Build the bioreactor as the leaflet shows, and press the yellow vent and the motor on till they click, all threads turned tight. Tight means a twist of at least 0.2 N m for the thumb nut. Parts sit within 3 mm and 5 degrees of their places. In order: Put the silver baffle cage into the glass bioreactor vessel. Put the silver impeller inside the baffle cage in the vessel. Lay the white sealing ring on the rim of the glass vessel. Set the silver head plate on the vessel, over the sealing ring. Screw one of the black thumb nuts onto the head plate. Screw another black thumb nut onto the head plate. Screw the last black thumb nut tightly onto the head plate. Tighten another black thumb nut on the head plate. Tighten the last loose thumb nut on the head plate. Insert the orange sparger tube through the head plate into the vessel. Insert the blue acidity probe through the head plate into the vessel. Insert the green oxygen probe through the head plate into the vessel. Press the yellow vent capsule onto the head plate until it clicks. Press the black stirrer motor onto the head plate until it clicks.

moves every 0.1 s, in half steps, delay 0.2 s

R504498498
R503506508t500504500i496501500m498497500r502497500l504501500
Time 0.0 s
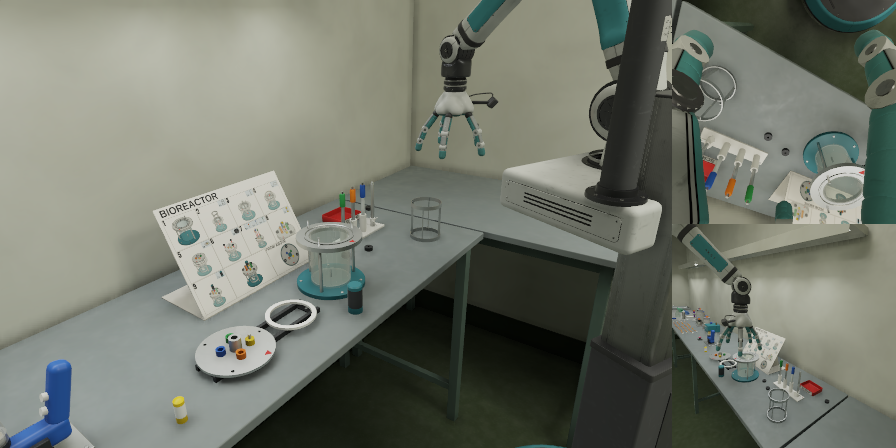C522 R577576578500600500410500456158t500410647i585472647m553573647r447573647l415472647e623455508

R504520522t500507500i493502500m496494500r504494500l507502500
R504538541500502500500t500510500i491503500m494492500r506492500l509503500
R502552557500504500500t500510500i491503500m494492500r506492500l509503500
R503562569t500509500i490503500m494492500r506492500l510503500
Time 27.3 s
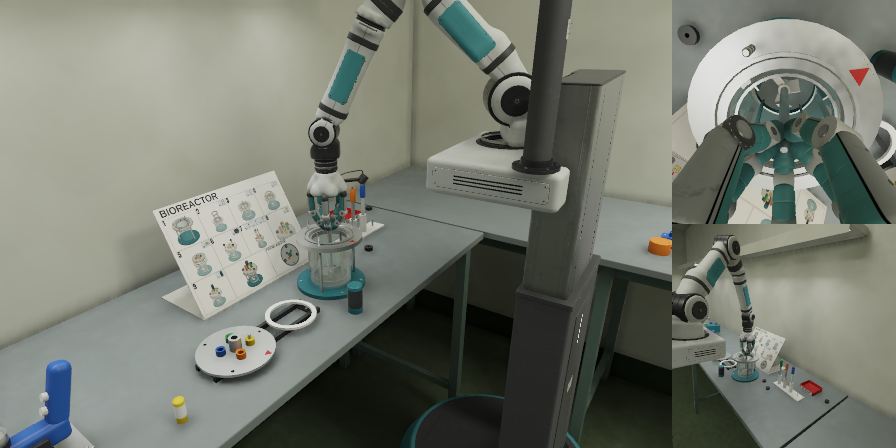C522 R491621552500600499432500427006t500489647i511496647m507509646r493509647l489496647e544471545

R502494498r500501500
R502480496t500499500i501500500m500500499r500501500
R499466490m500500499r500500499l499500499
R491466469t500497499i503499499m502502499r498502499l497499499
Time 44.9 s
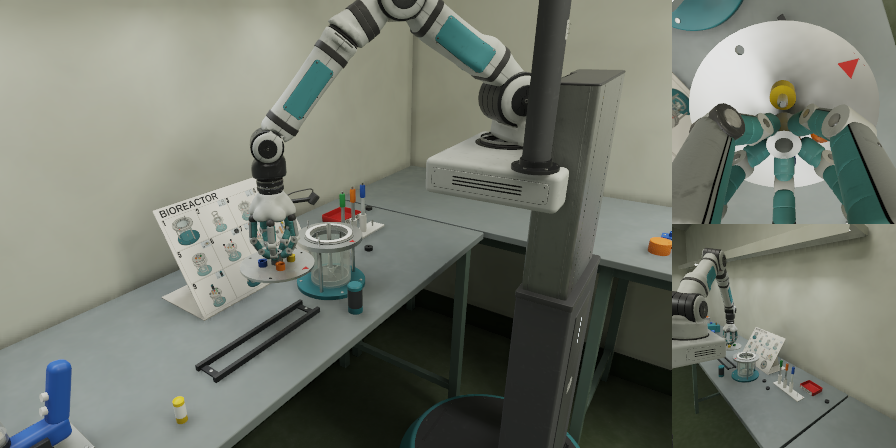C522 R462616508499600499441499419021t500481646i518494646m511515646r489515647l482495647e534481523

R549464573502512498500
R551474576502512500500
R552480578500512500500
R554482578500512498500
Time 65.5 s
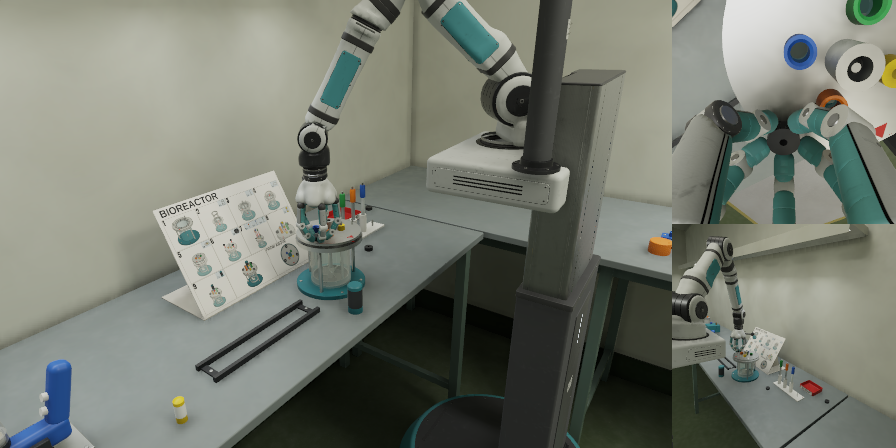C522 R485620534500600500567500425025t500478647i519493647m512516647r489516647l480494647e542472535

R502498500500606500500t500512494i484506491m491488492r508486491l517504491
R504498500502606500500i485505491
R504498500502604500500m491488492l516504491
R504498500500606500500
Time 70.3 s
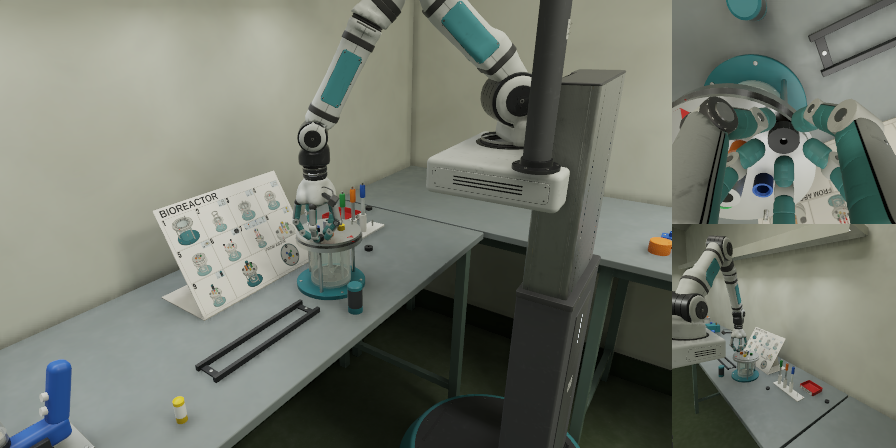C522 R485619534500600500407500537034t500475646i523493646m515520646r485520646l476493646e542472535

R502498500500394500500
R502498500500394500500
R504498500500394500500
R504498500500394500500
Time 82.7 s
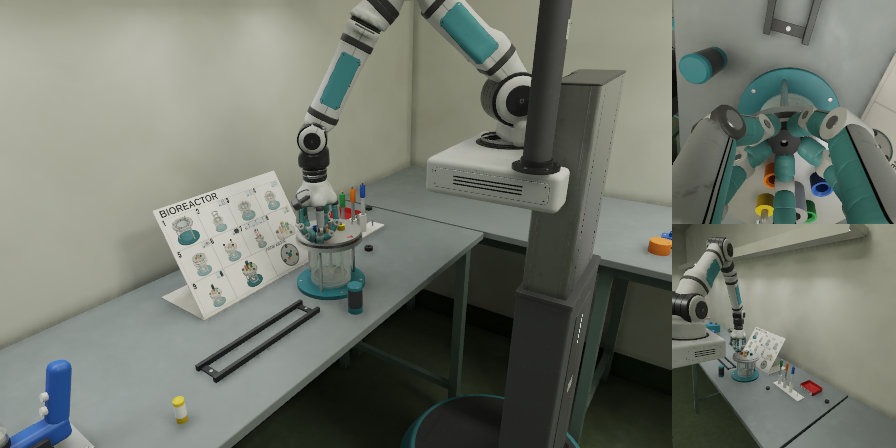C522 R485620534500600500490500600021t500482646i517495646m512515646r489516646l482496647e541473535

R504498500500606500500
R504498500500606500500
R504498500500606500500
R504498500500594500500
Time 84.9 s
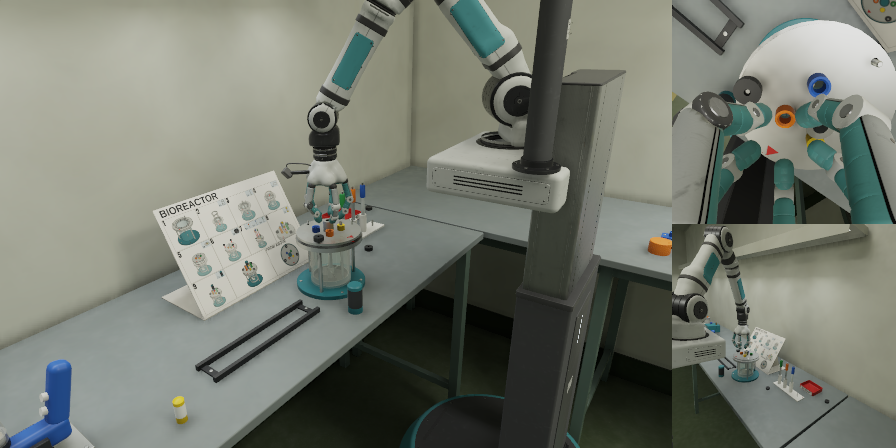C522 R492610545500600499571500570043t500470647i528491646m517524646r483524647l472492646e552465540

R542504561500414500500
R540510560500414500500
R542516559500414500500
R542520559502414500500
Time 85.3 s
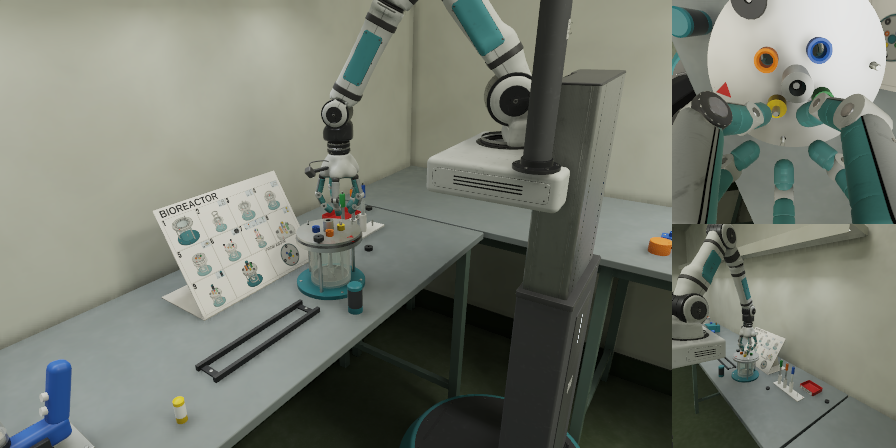C522 R502610559500600499507501600044t500470647i528491646m518524646r482524647l471491646e556463547

R542522561502414500500
R542530561500412500500
R544538559500414500500
R542554559502414500500
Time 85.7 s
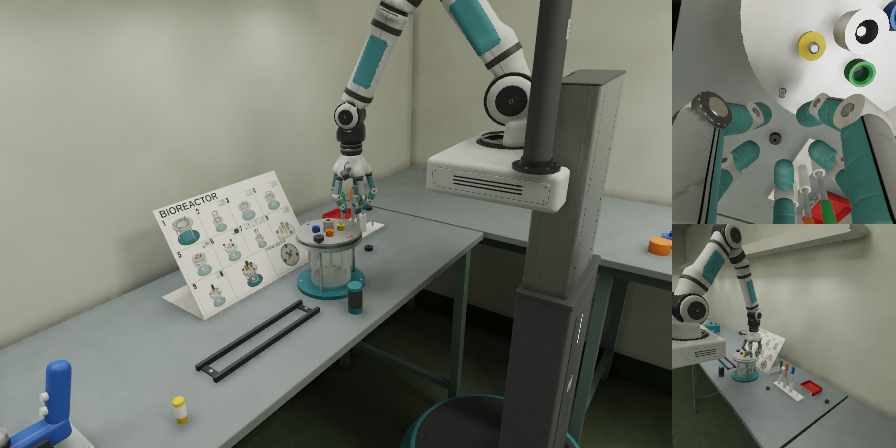C522 R509614571501600500453501588044t500470647i528491646m518524646r482524647l471491646e557464553

R542572559502414500500
R540582558500414500500
R540582558500416500500
R539574552502424500500
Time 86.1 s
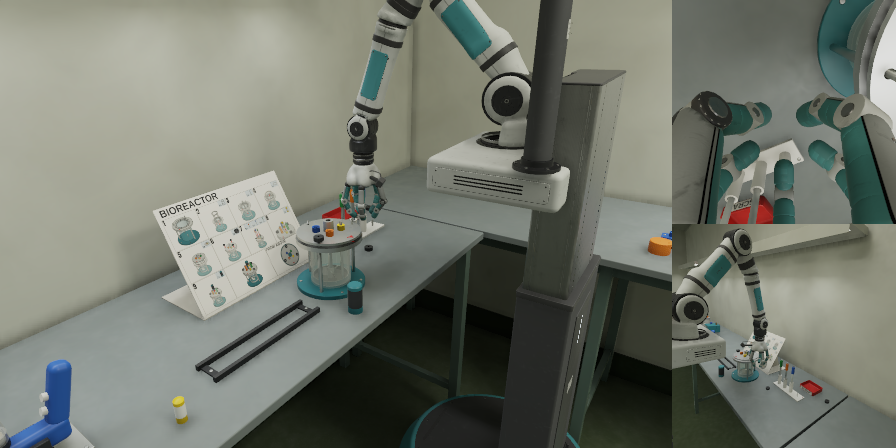C522 R519629585501600500406501535044t500470647i528491646m518524646r482524647l471491646e550473568

R536564544502434500500
R528552537502444500500
R521540530500456500500
R514526520500472500500
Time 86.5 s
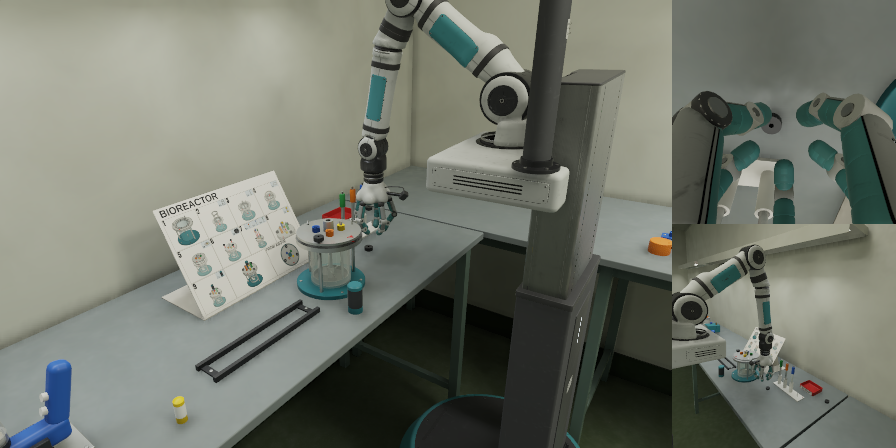C522 R526643595501600500401501487044t500470647i528491646m518524646r482524647l471491646e547482578

hold
hold
hold
hold
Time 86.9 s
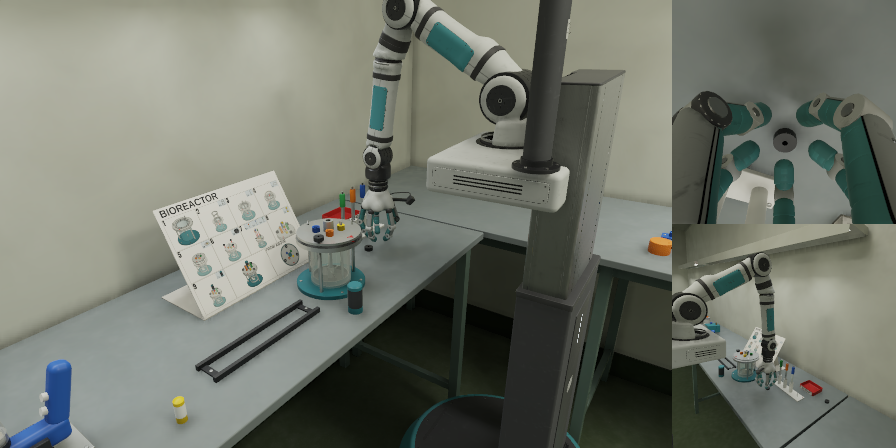C522 R529650599501600500406501465044t500470647i528491646m518524646r482524647l471491646e546488584

R490510503500500502500r501499500
R477522508t500504499i495501499m497496499r504495498l505501499
R471528507t500501500i499500500m500499500r501498500l501500500
R471528507t500502499i498501499m499498499r502497499l502500499
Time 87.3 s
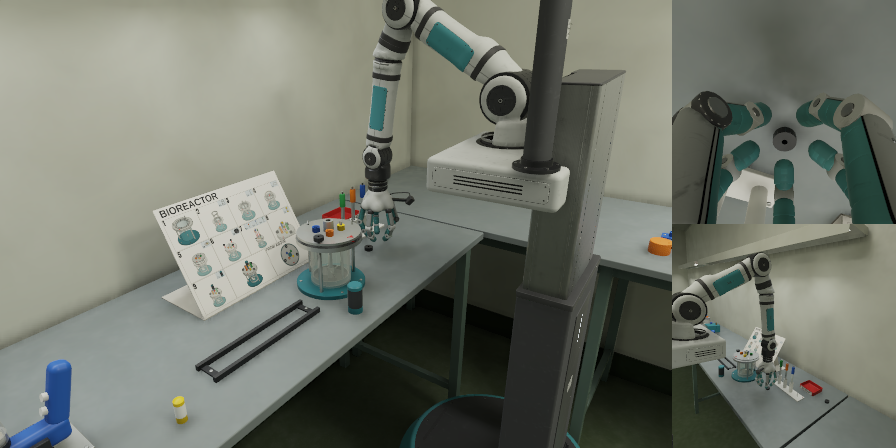C522 R527651600500600500406500465044t500470647i528491646m518524646r483524647l471491646e544490584

R479526506t500506498i493503497m495494497r505493497l508502497
R490524503t500500501i501500501m500500501r499501501l500500501
R496520502r498503501
R500518500500500502500
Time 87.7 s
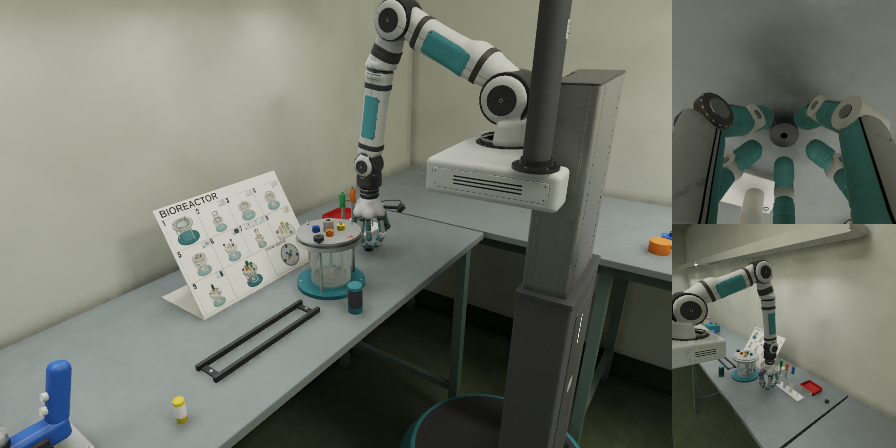C522 R521657601501600500406501465035t500474645i525492645m516521645r486520645l475492645e541495585

R502510500
hold
hold
hold
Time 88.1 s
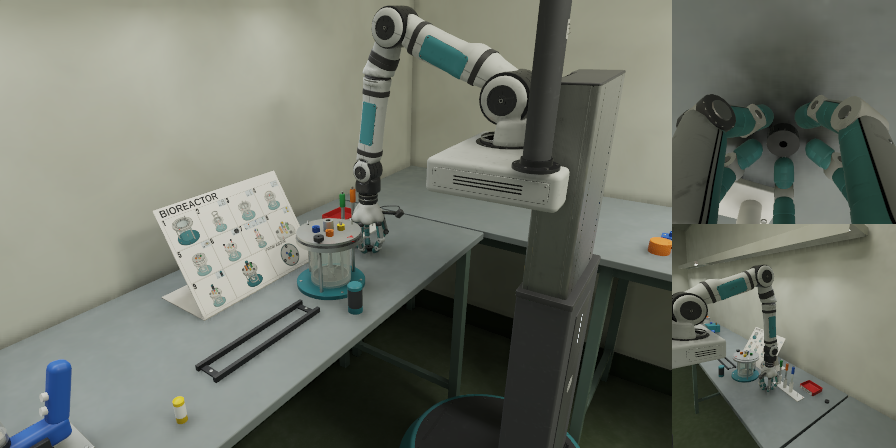C522 R521661601500600500406500465039t500472647i527492647m516522647r484522646l474492647e540499586

Rt500504500i496501500m498497500r502497500l504501500
Rt500506500i495501500m497496500r503496500l505502500
Rt500506500i495501500m497496500l505502500
Rt500506500i495502500m497496500r503496500l506502500
Rt500506500i495502500m497496500r503496500l506502500
Rt500506500i495502500m497496500r503496500l506502500
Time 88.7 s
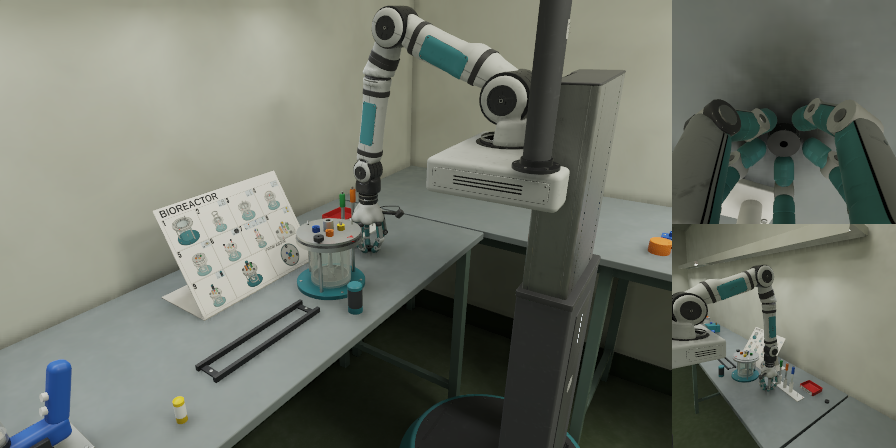C522 R521661601500600500406500465031t500477647i523493647m514519647r486520647l478493647e540499586

Rt500501500i494502500m499499500r503496500l506502500
Rt500503499i498501499m498497499r501498499l503501499
Rt500507496i492502496m494492495r505493496l509502495
Rt500511494i487504492m491487492r508489492l514504491
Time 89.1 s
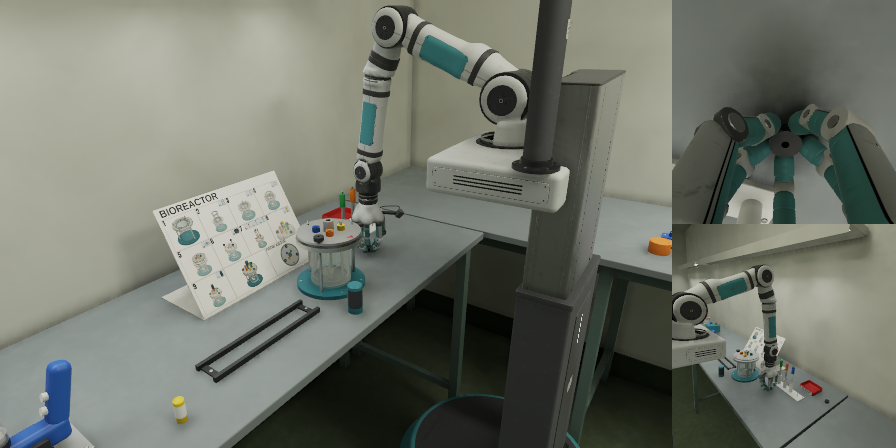C522 R521660601500600500406500465025t500481648i519494648m513517648r488517648l482495648e540499586

Rt500513493i484505491m489485490r510486491l517505490
hold
R502490500500498500500l515505491
R502474498m489486491r509488492
R499454490500486500500
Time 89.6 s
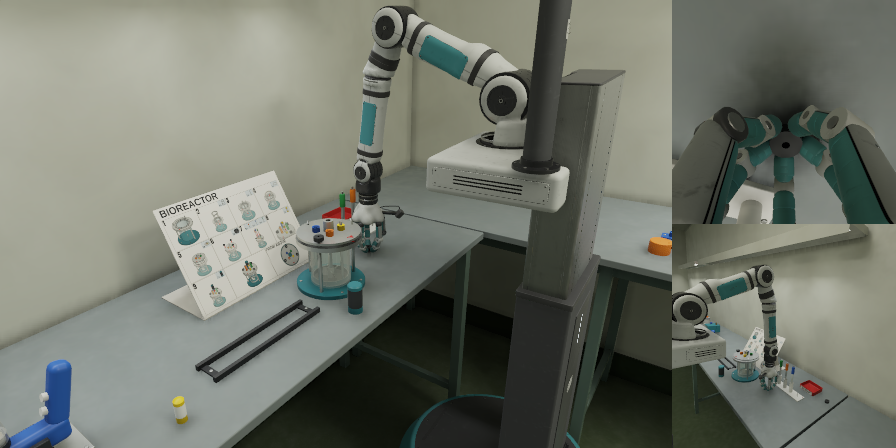C522 R521661601500600500406500465022t500483647i518495647m512516647r488516646l484495647e540498586

R494434477500464500500
R490420465500440500500
R485414452500420500500
R483410446500410500500
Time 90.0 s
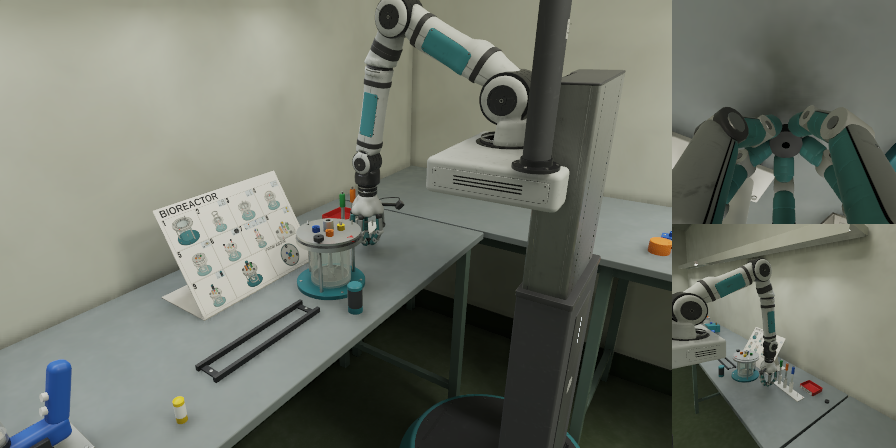C522 R519649598500600500415500448022t500483647i518495647m512516647r488516646l484495647e543487579

R484410444500408500500
R484416444500406500500t500511494i484503491r510488492
R482426444498406500500
R482438444498406500500
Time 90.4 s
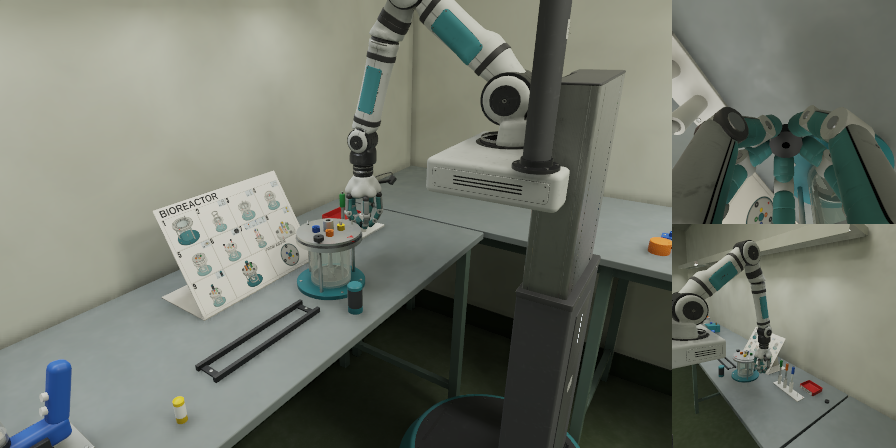C522 R516633588500600501457500410022t500483647i518495647m512516647r488516646l484495647e548475568

R484454444498406500500
R483464446498408500500
R485468448500412500500
R487472452500420500500
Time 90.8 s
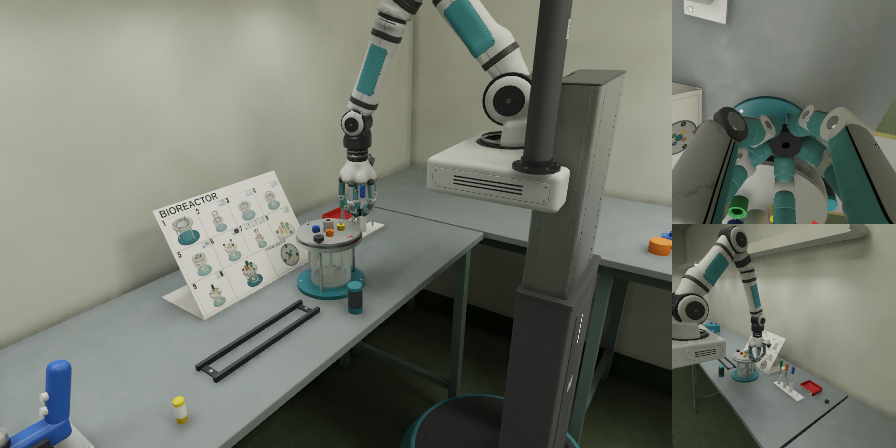C522 R512619575500600500527500404022t500483647i518495647m512516647r489516646l483495647e554466556

R490476459498432500500
R491480469498446500500
R494486479500460502500
R497492488500476502500
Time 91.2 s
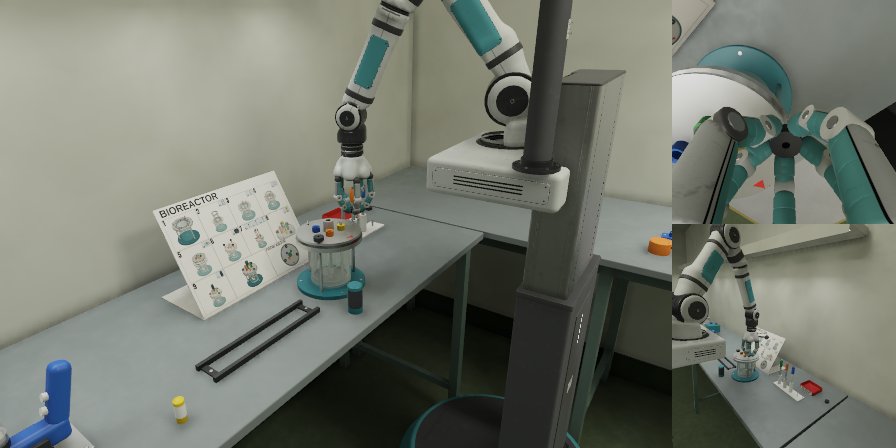C522 R508613565500600500576500435022t500483647i518495647m512516647r489516646l483495647e557463550

R501494494498490500500i484504491m488487491
R502496498
hold
hold
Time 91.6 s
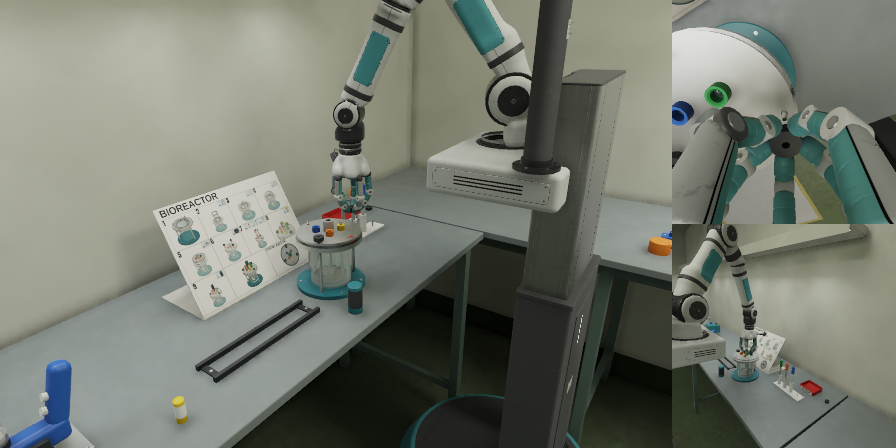C522 R507611562500600500588500452022t500483647i518495647m512516647r489516646l483495647e558462548

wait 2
R502502502
R502508502502500502500
R502510500
R504508498
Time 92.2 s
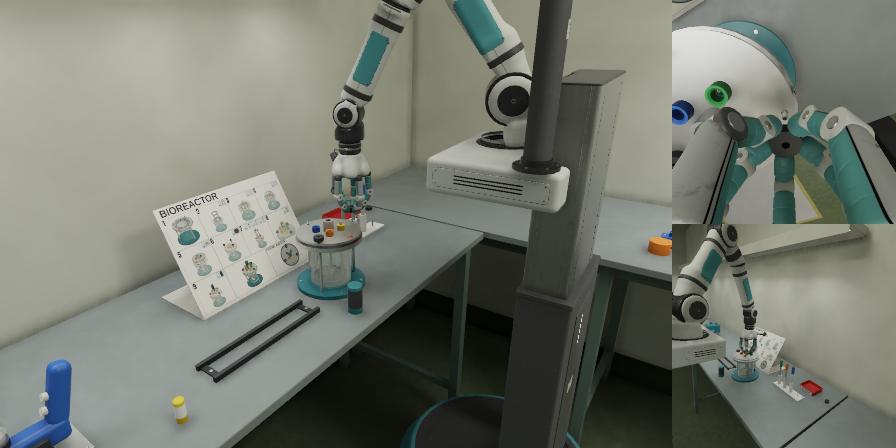C522 R507612562500600499588499452022t500483647i518495647m512516647r489516646l483495647e558462548

R502508500
R502508502
R502508502
R504508500
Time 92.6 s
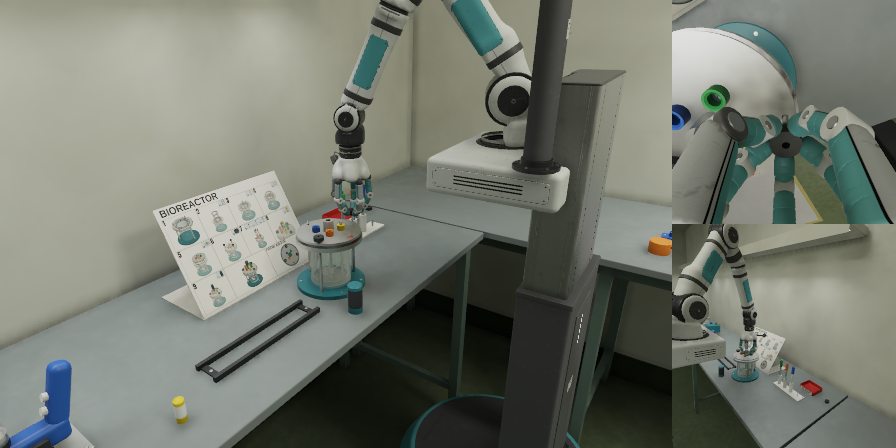C522 R507614562500600500588500452022t500483647i518495647m512516647r489516646l483495647e556463548

R504508498
R504508498
R502508500
R502508502
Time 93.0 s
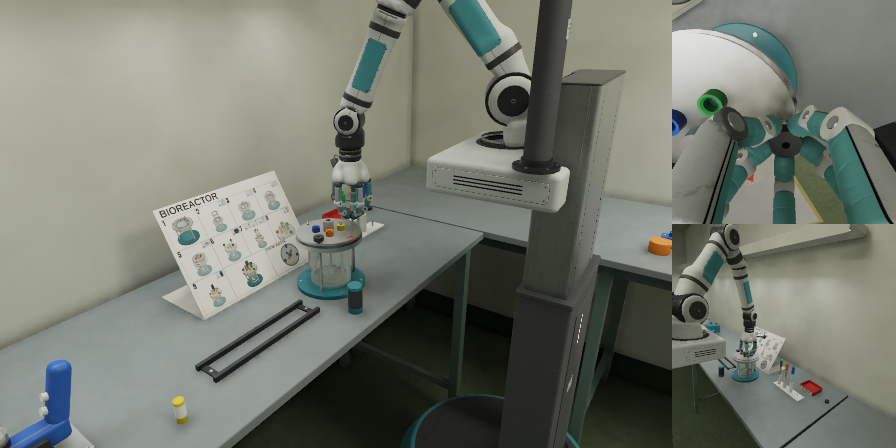C522 R507616562499600500588500452022t500483647i518495647m512516647r489516646l483495647e554464549

R504508502
R504508500
R504508498
R502508500
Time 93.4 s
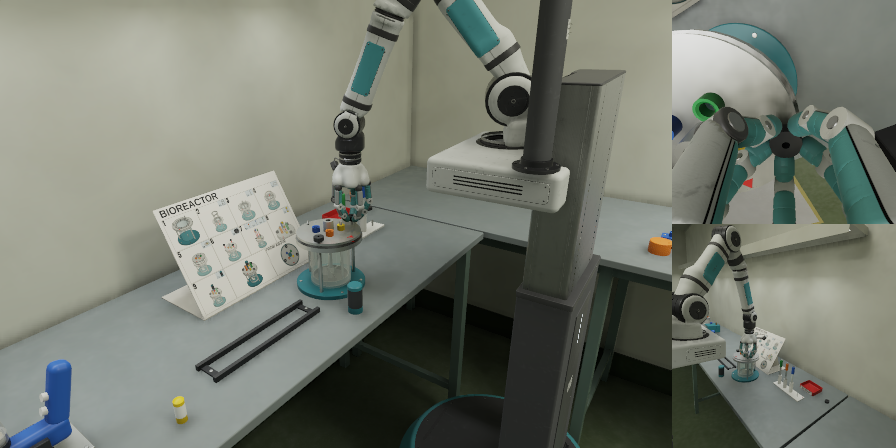C522 R507618562499600500588501452022t500483647i518495647m512516647r489516646l483495647e553465549

hold
hold
hold
R504502500500544500500t501511494i483505490m487485489r511487491l516504491
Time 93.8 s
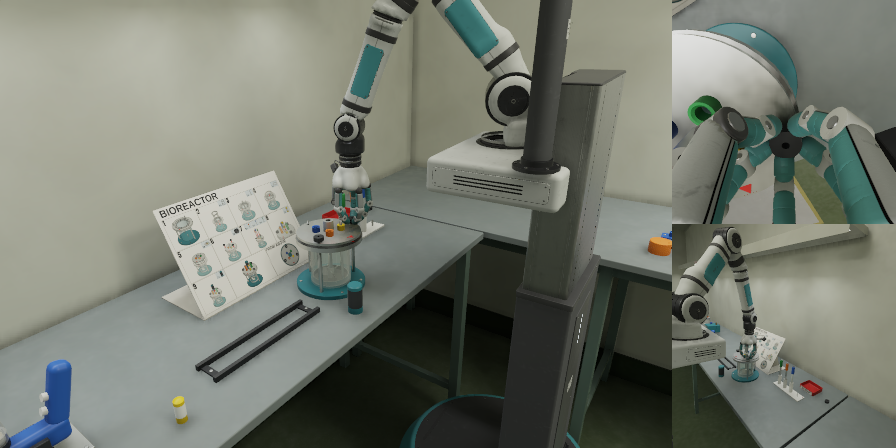C522 R507620562499600500588500452022t500483647i518495647m512516647r489516646l483495647e551466550

R504502500500588500500
R504500500500606500500
R504500500500608500500
R506502501500608500500
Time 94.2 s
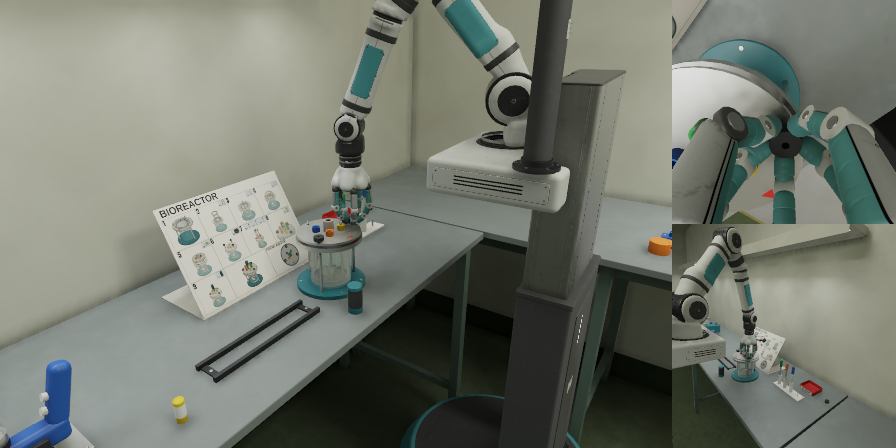C522 R507620562500600500553500415022t500483647i517495647m512516647r489516646l483495647e551466549

R506502501500608500500
R506502501500608500500
R506502501500608500500
R506500501500608500500
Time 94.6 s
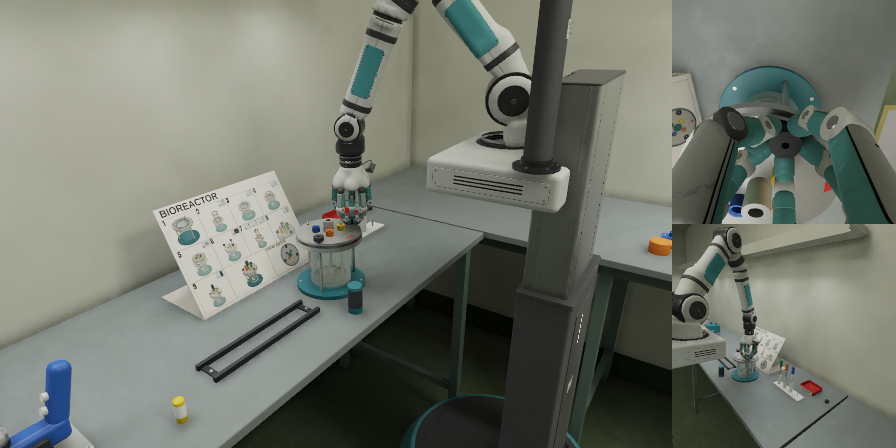C522 R507620562500600500486500401022t500483647i517495646m512516647r489516646l483495647e551466550

R506502499500608500500
R504502498500608500500
R504500498500608500500
R504502498500608500500
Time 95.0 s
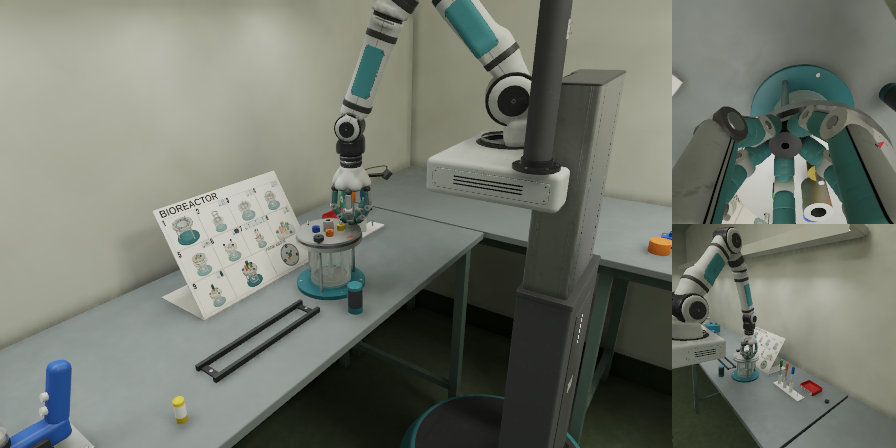C522 R507620562500600501420500441022t500483647i517495646m512516647r489516646l483495647e551466549

R504502498498606500500
R504502498498606500500
R504502498500608500500
R504502498500608500500
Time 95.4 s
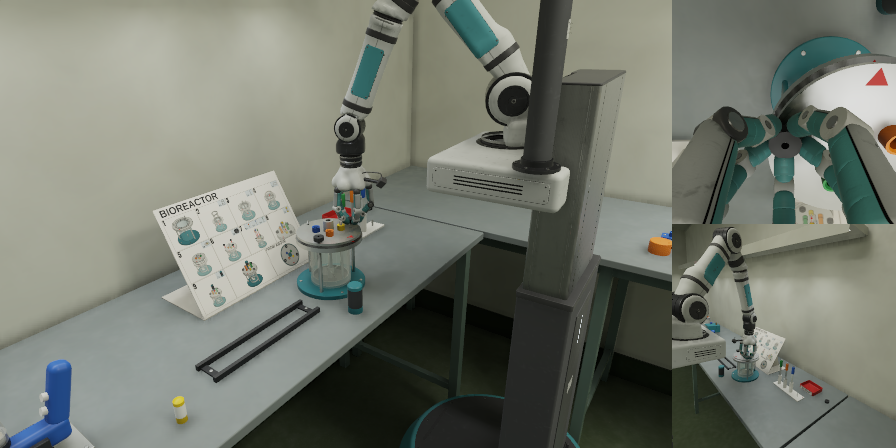C522 R507620562500600500403501525022t500483647i517495646m512516647r489516646l483495647e551466550

R504502498500608500500
R504502498500608500500
R502502498500608500500
R502502498500608500500t501512494m486486489
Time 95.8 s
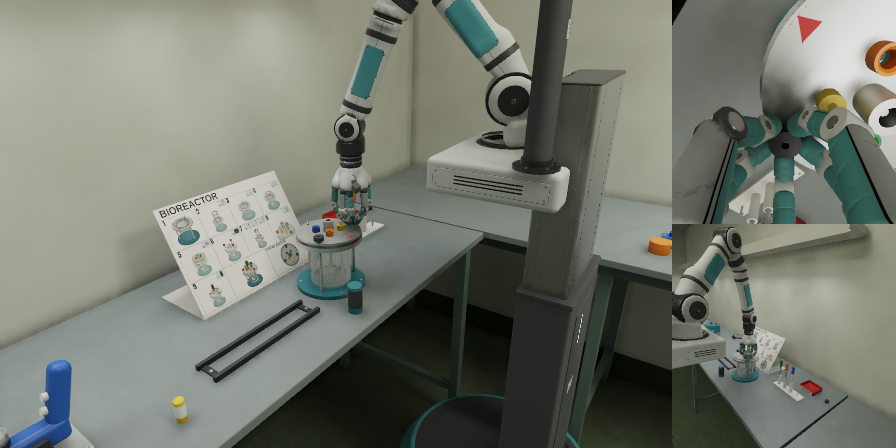C522 R507620561500600500442500581022t500483647i517495646m512516647r489516646l483495647e551466549

R502502498500608500500t501512494l517505490
R502502500500608502500
R502502500500608502500
R502502500498608500500
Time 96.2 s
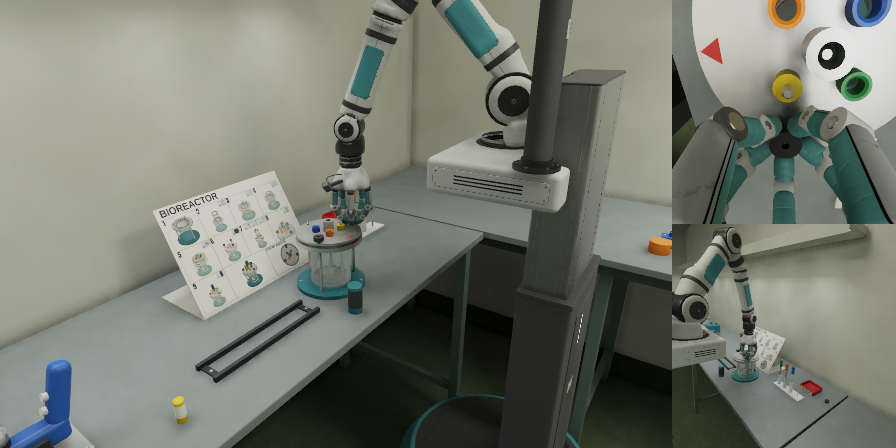C522 R507620561500600500517500598022t500483647i517495646m511516647r488516646l483495647e551466549

R502502500498608500500
R504502500500608500500
R504502500500606500500
R504502500500604500500
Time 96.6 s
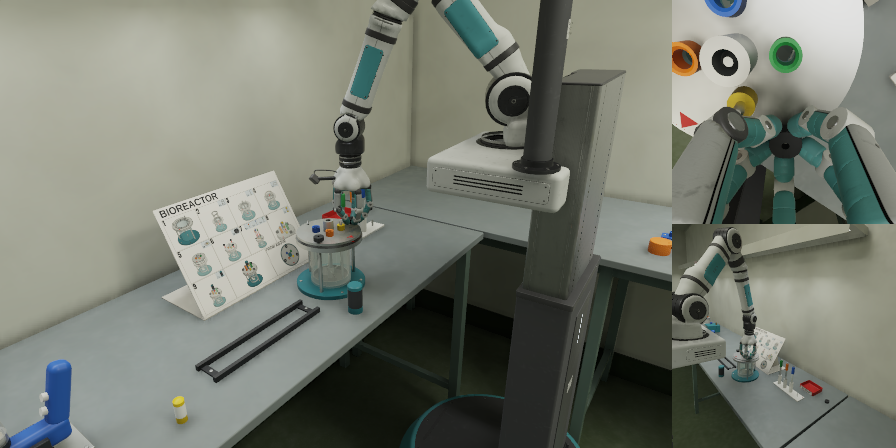C522 R507620561500600500583500556022t500483647i517495646m512516647r489516646l483495647e551466550

R504502500500580500500
R504502500500540500500
hold
hold
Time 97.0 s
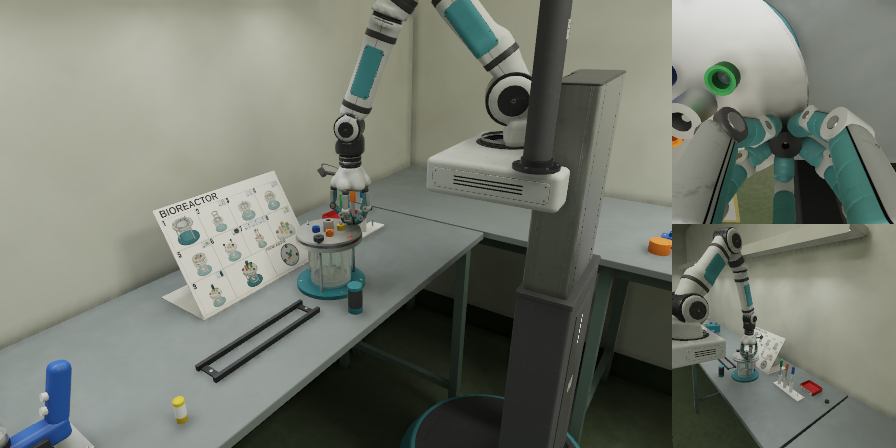C522 R507620562500600500600500496022t500483647i517495646m512516647r489516646l483495647e551466549

R504500500t500509496i487504493m490489493r508490494l512504494
R506498499t500503499i495501498m496496498r503496498l504501498
R506496499t500499500i501500500m500501500r500501500l499500500
R506494501500494500500
R506494501500456500500t500500499m500501499r500501499
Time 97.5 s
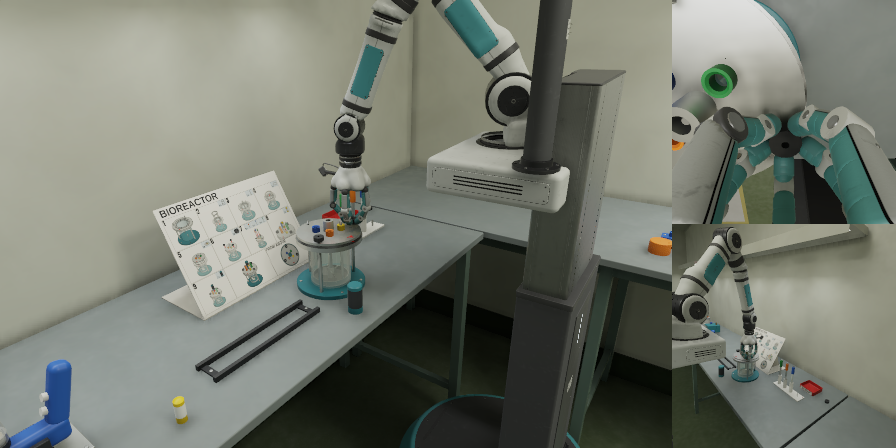C522 R507620562500600500600500494023t500482647i518494647m512516647r488516647l483494647e551466549

R506496501500416500500t500500499i500500499r500501499l500500499
R504496500500398500500t500498499i502499499m502502500r498502500l498500499
R504498500500394500500t500494499i505498499m503504500r497504500l494499499
R502498500500394500500i505498500
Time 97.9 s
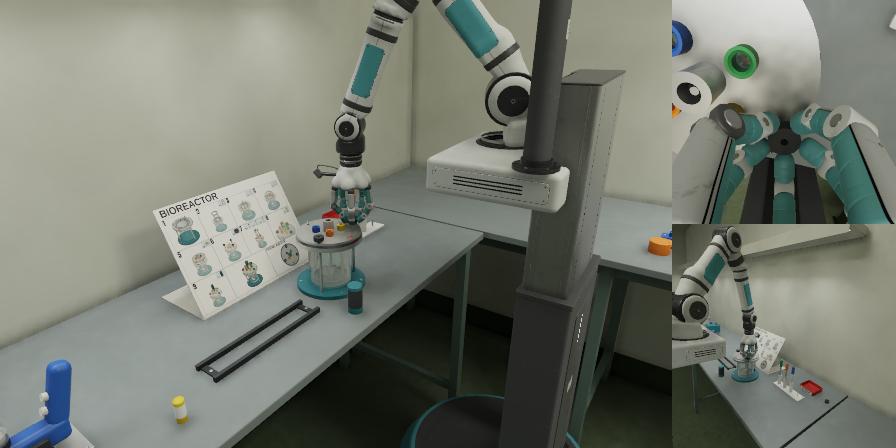C522 R507619562500600500594500535026t500480647i520494647m512517646r488517646l481494647e552466549

R502498500500394500500t500497500i503498500m501501500r499501500l497499500
R502498500500394500500i500499500
R502498500500394500500i499500500
R502498500500394500500
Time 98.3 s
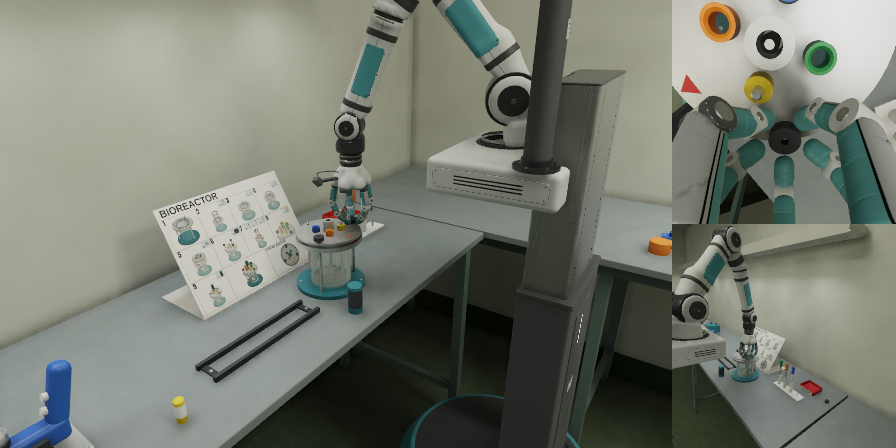C522 R507619562500600500541500591035t500475647i524492646m515521647r485520646l476493646e552466549

R504498500500394500500
R504498500500394500500
R502498500500394500500
R502500500498394500500
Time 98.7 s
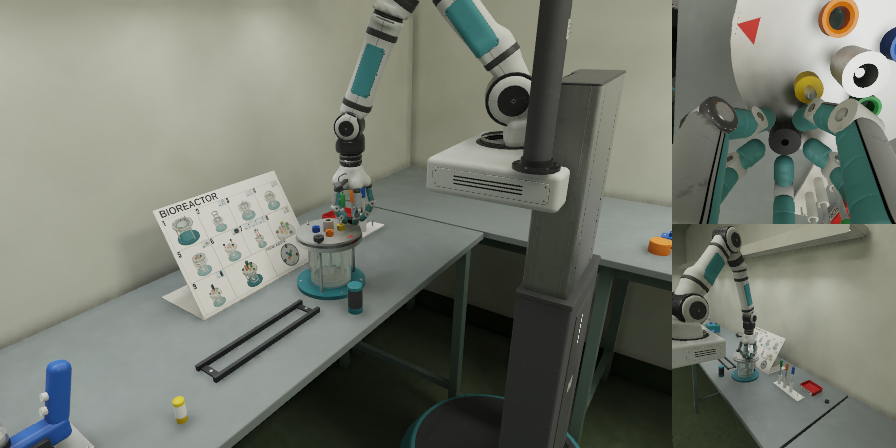C522 R507619562500600500464500593034t500475647i524492646m515520647r485520646l476493646e552466549

R502500500500394500500
R504498500500394500500
R504498500500394500500
R504498500500394500500
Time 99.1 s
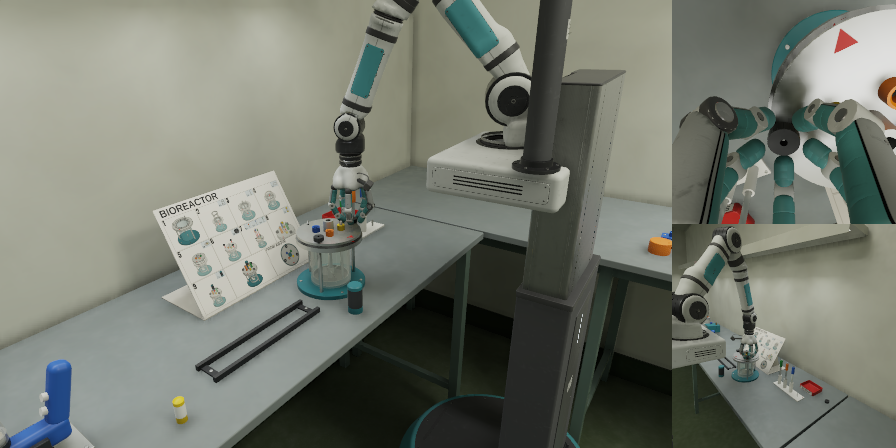C522 R507619562500600500408500539034t500475647i523493646m515520647r485520646l476493646e552466549

R502498500500394500500
R502498500500394500500
R502500500500394500500
R502498500500394500500
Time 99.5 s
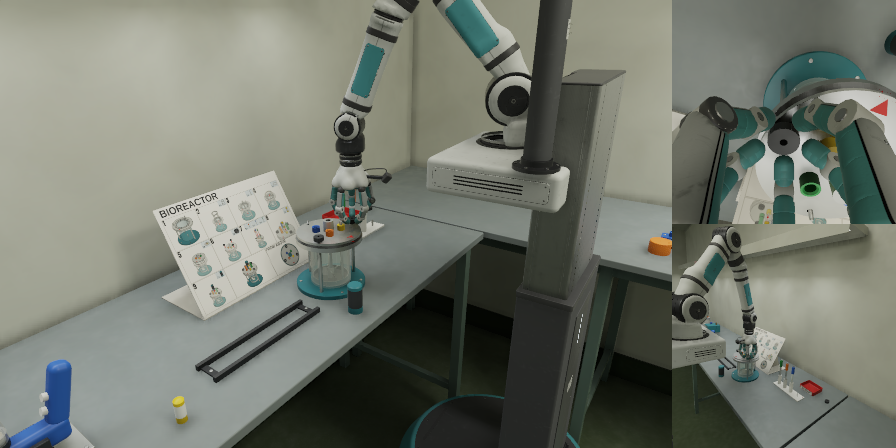C522 R507619562500600500407500462033t500475647i523493646m514520646r485520646l476493646e552466549

R504498500500394500500
R504498500500392500500
R504498500500392500500
R502498500500394500500
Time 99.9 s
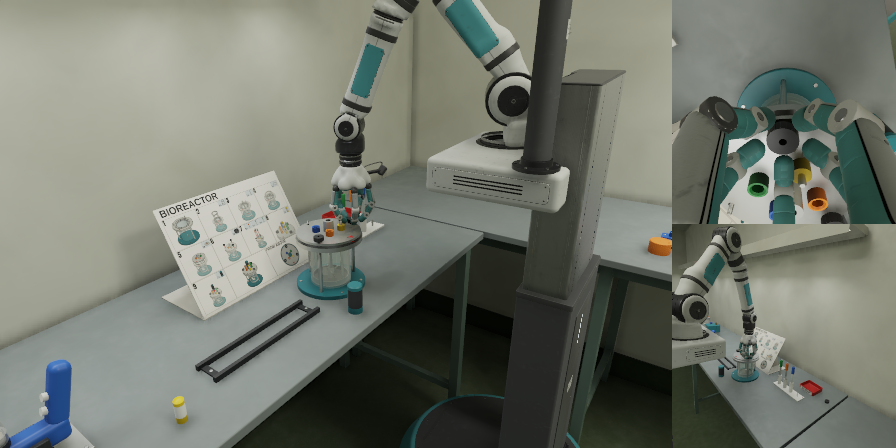C522 R507619562501600500462500407034t500475647i523493646m514520646r485520646l476493646e552466549

R504500500500394500500
R502500500500394500500
R502498500500394500500
R502498500500394500500
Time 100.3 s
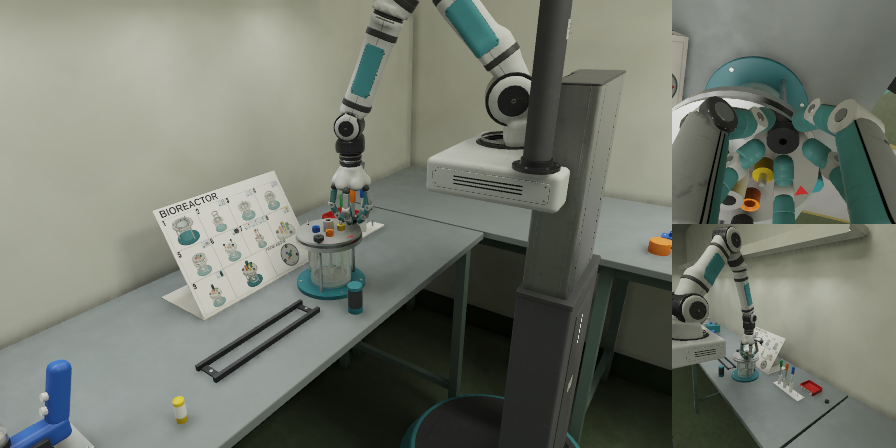C522 R507619562500600500540500408033t500475647i523493646m514520646r486519646l476493646e552466549

R504498500500422502500
R504498500500464502500
hold
hold
